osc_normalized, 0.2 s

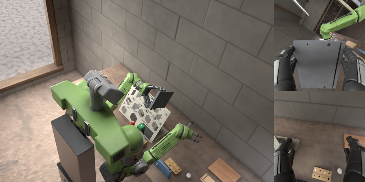R 593 -230 1078, 70 12 -71, 17 -98 0, 126, tips 18 -81 143, 18 81 143, -18 81 143, -18 -80 143. L 492 4 1262, 0 -100 0, -50 0 -86, 123, tips 19 70 147, 18 -70 147, -18 -70 147, -18 69 147. Base. Camera -408 -683 2340, 53 52 -67, 75 -66 8

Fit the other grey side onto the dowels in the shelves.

[-0.001, -0.003, 0.000, 0.000, 0.000, 0.000, -1.00, 0.000, 0.000, 0.000, 0.000, 0.000, 0.000, 0.000, 0.000, 0.000, 0.000, 0.000, 0.000, 0.000, -0.002, 0.000, 0.000, 0.000, 0.000, -0.72, 0.000, 0.000, 0.000, 0.000, 0.000, 0.000, 0.000, 0.000, 0.000, 0.000, 0.000, 0.000, -0.105, 0.345, 0.000]
